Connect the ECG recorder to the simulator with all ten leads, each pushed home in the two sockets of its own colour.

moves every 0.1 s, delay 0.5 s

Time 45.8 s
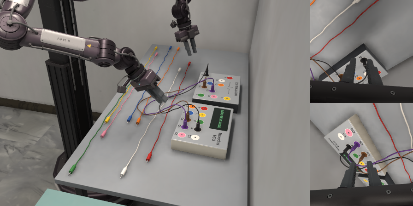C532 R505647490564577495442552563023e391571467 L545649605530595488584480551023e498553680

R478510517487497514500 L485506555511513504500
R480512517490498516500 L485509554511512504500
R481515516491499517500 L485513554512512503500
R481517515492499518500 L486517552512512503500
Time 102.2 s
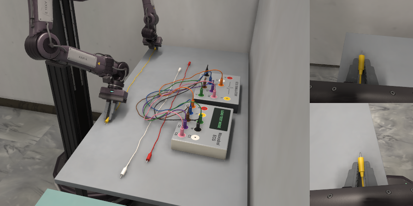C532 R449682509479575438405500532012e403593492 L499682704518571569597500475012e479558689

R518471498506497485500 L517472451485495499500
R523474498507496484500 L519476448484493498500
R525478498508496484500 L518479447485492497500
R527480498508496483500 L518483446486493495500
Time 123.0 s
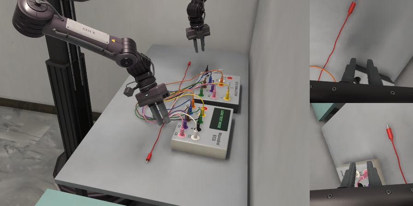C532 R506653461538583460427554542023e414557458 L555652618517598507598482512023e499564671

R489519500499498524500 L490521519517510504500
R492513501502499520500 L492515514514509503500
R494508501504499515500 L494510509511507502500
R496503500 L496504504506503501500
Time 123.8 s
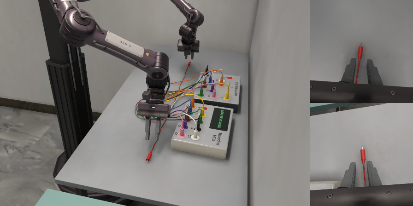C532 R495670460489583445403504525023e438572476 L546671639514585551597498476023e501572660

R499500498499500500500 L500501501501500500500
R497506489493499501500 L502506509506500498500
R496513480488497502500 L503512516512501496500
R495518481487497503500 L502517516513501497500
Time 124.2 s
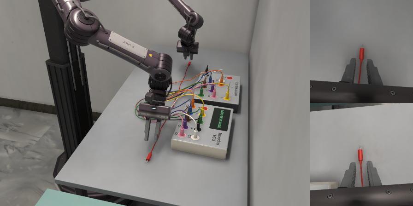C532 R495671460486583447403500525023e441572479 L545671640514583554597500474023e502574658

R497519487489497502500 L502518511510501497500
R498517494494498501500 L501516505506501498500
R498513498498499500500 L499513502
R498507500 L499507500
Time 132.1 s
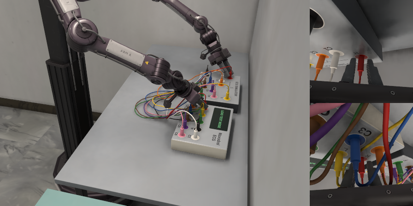C532 R550668514564571530458500591022e438583489 L591668582548571448573500568023e498581649

R478458488498501505500 L475456510504500504500
R474463485497501507540 L467461508505501505540
R470469480497502508540 L459469504506501505540
R467475476498502508540 L454477501506500505540
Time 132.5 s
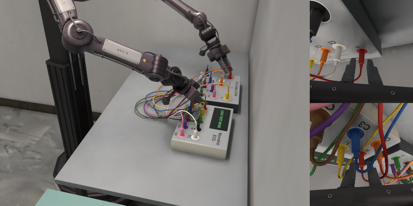C532 R547662513564571529458500591023e434583486 L589662583548571449573500568023e497580654

R464481474498502508540e483483479 L450483499506500506540e496486517
R463484472497502508540 L449485498506501506540
R463485472497501507540 L448487498506501506540
R463486473497501507540 L449487498506500506539
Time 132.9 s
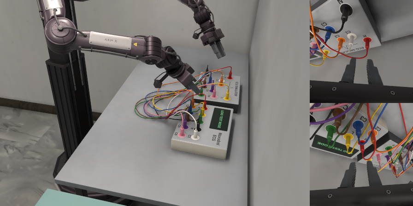C532 R538645507558578525460500592023e425578476 L577644588543577454573500568023e493573669

R466487475497502508529 L454488498506500506500
R471489478498502508500 L460490499506500505500
R479492484498502507500 L471493499505500504500
R486495490498501505500 L481496500503501504500
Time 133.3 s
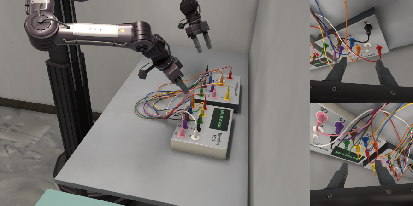C532 R521636494548585519463500593071e413569464 L553636587535585462574499568063e490565679

R494497496 L491498500
R498499499500500501500 L497499500501500501500
hold
R499499501
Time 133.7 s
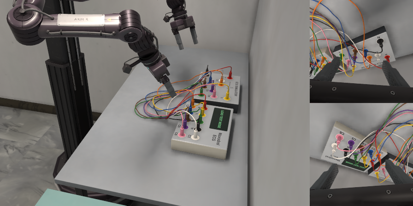C532 R509631485540590515465500594100e408564461 L537632587530590469574499568097e490564680

hold
hold
hold
R499499501 L498500500
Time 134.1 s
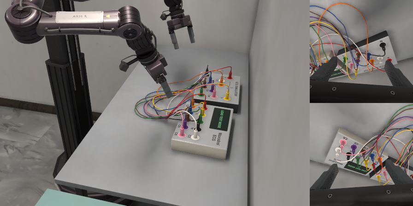C532 R507631483537592514466500594100e408563460 L534631586527592471574499567100e491565679

hold
hold
hold
hold
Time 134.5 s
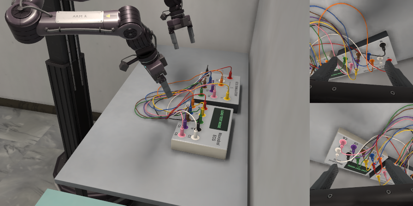C532 R507630483537592514466500594100e408563460 L534631586527592471574499567100e491565678

hold
hold
hold
hold
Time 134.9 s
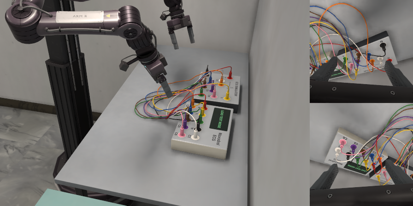C532 R507630484537592514466500594100e408563460 L534631586527592471574499567100e491565678

done
